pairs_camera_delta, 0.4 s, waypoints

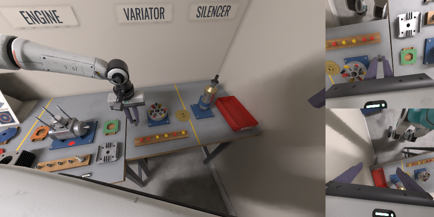R 400 -7 221, 0 65 76, -98 -15 13, 128. L -137 57 529, 0 65 76, -98 14 -12, 19. Base. Head 11 49. Camera 1337, 0 -65 -76

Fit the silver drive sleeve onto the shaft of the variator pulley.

R: position x=+0 y=+0 z=+0 | L: position x=+61 y=-65 z=-10 rotation rx=+0.0 ry=+0.0 rz=+0.1 grip=-8 | base forward=+0 left=+0 turn_left=+0.0 | head pan=-0.1 tilt=+0.0
